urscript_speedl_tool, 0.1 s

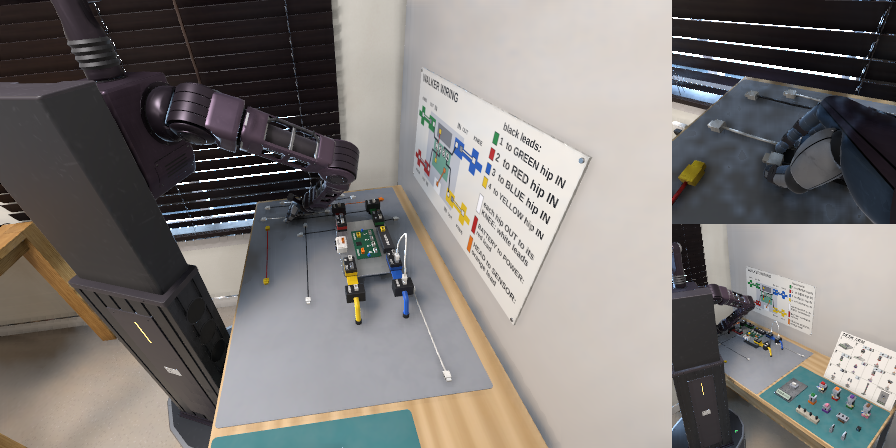R -224 635 904, -64 77 -6, -10 0 99, 7, tips 13 25 104, 13 54 106, 6 36 62, -8 34 56, -18 33 49. Base. Camera 646, -5 60 80, 100 8 0

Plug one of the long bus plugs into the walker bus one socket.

speedl(in_tool([0.000, 0.000, 0.000, 0.00, 0.00, 0.00]), a=5)
rq_move(255)
set_thumb([0.003, 0.010, 0.000])
set_index([0.005, -0.014, 0.001])
set_middle([0.000, 0.000, 0.000])
set_ring([0.000, 0.000, 0.000])
set_little([0.000, 0.000, 0.000])
set_base([0.000, 0.000, 0.00])
